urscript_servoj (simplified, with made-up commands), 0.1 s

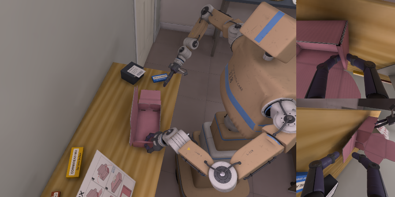R joints 73 78 -122 116 9 3 43, 384 -270 79, 56 64 -52, 10 57 81, 32, tips 0 -24 146, 0 24 147. L joints 67 32 -81 91 -47 -30 35, 520 128 57, 50 -33 -80, 16 94 -29, 2, tips 0 8 144, 0 -11 146. Torso joints 507. Base. Camera 546 668 1067, -4 -64 -77, -100 5 1
right: servoj([1.2787, 1.3543, -2.1216, 2.0316, 0.1510, 0.0452, 0.7529])
right: rq_move(190)
right: set_thumb([0.000, -0.024, 0.146])
right: set_index([0.000, 0.024, 0.147])
left: servoj([1.1724, 0.5533, -1.4073, 1.5918, -0.8203, -0.5251, 0.6117])
left: rq_move(250)
left: set_thumb([0.000, 0.008, 0.144])
left: set_index([0.000, -0.011, 0.146])
set_torso([0.507])
set_base([0.000, 0.000, 0.0000])

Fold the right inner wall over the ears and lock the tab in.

right: servoj([1.2250, 1.2121, -2.1048, 1.8831, 0.2070, 0.0861, 0.7869])
right: set_thumb([0.000, -0.025, 0.146])
right: set_index([0.000, 0.024, 0.146])
left: servoj([1.1701, 0.5529, -1.4077, 1.5876, -0.8165, -0.5217, 0.6091])
left: rq_move(255)
left: set_thumb([0.000, -0.019, 0.128])
left: set_index([0.000, 0.033, 0.111])
